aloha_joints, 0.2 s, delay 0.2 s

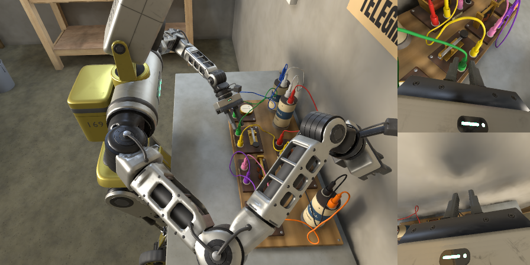R joints 77 50 -50 98 -131 78 -142, 614 -280 373, 82 0 -58, -1 -100 0, 24. L joints 29 64 -59 124 -116 32 170, 386 123 78, 38 -66 -64, -87 -50 0, 24. Torso joints 411. Base. Camera 209 -582 845, 1 66 -75, 100 -4 -2
[0.507, 1.125, -1.024, 2.162, -2.024, 0.564, 2.964, 0.22, 1.338, 0.867, -0.876, 1.717, -2.287, 1.358, -2.471, 0.21, 0.411, 0.000, 0.000, 0.000]

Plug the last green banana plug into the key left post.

[0.547, 1.283, -0.996, 2.255, -1.814, 0.547, 2.736, 0.22, 1.338, 0.867, -0.876, 1.717, -2.287, 1.358, -2.471, 0.21, 0.411, 0.000, 0.000, 0.000]
